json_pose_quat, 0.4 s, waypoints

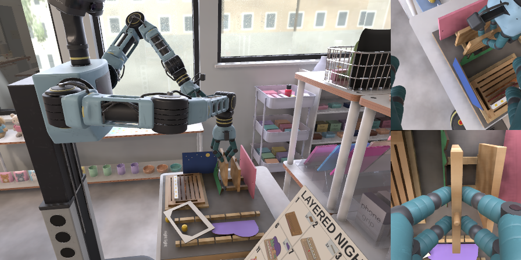R 534 -62 162, 1 0 -100, 100 0 1, 3, tips 19 -9 130, 19 10 130, -19 10 131, -19 -9 131. L 474 87 302, 48 -36 -80, -49 -87 9, 112, tips 19 66 131, 19 -66 131, -19 -66 131, -19 66 131. Base. Camera 352 -891 637, 8 92 -39, 99 -10 -2
{"right": {"position": [0.534, -0.062, 0.162], "rotation": [0.004, 0.708, 0.706, 0.004], "gripper": 0.003, "thumb": [0.019, -0.009, 0.130], "index": [0.019, 0.010, 0.130], "middle": [-0.019, 0.010, 0.131], "ring": [-0.019, -0.009, 0.131]}, "left": {"position": [0.474, 0.087, 0.302], "rotation": [0.122, 0.921, -0.228, 0.292], "gripper": 0.112, "thumb": [0.019, 0.066, 0.131], "index": [0.019, -0.066, 0.131], "middle": [-0.019, -0.066, 0.131], "ring": [-0.019, 0.066, 0.131]}, "base": [0.000, 0.000, 0.000]}

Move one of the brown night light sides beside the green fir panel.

{"right": {"position": [0.538, -0.092, 0.267], "rotation": [0.003, 0.855, 0.519, 0.000], "gripper": 0.000, "thumb": [0.019, 0.016, 0.115], "index": [0.019, -0.025, 0.104], "middle": [-0.019, -0.027, 0.103], "ring": [-0.019, 0.028, 0.102]}}
